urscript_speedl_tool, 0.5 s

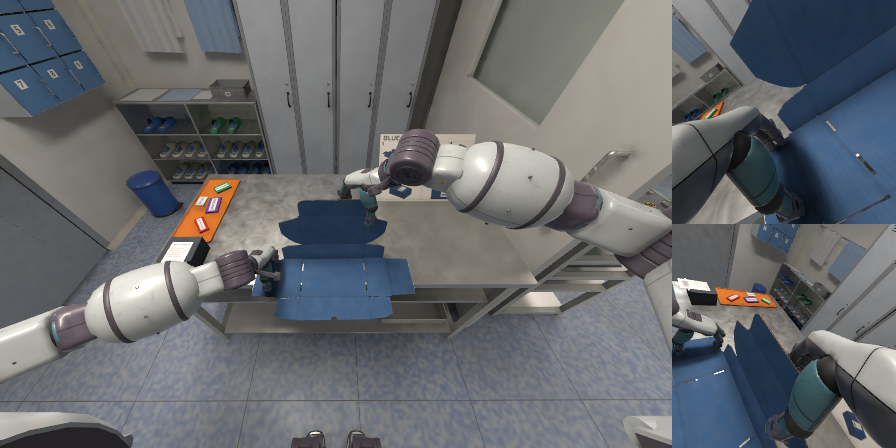R 61 460 465, -3 100 -3, -59 0 80, 80, tips 21 8 153, 30 109 154, 6 108 154. L -232 708 408, 0 100 1, 2 1 -100, 90, tips 22 -2 153, 30 -113 154, 6 -112 155. Base. Head 0 48. Camera 1531, 0 74 67, 100 0 0

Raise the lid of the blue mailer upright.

speedl(in_tool([0.076, -0.203, 0.062, 0.07, 0.25, -0.62]), a=5) # right
rq_move(85) # right
set_thumb([0.000, 0.000, 0.000]) # right
set_index([-0.002, -0.001, 0.002]) # right
set_middle([0.000, 0.000, 0.000]) # right
speedl(in_tool([0.000, 0.000, 0.001, 0.00, 0.00, 0.00]), a=5) # left
rq_move(59) # left
set_thumb([0.000, 0.000, 0.000]) # left
set_index([0.000, 0.000, 0.000]) # left
set_middle([0.001, -0.002, -0.001]) # left
set_base([0.000, 0.000, 0.000])
set_head([0.00, 0.00])
